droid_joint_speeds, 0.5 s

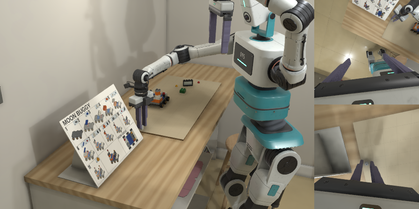R joints 74 23 -84 63 -103 84 -89, 574 -171 34, 0 0 -100, -78 -62 0, 27. L joints 162 30 -118 85 148 -110 50, 330 174 530, 0 0 -100, 0 -100 0, 128. Torso joints 384. Base. Camera 818 1492 923, -17 -89 -42, -98 19 0

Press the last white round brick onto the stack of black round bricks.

[-0.01, 0.00, -0.01, -0.01, -0.01, -0.02, 0.00, 0.79, 0.00, 0.00, 0.00, 0.00, 0.00, 0.00, 0.00, 0.00, 0.000, 0.000, 0.000, 0.000]
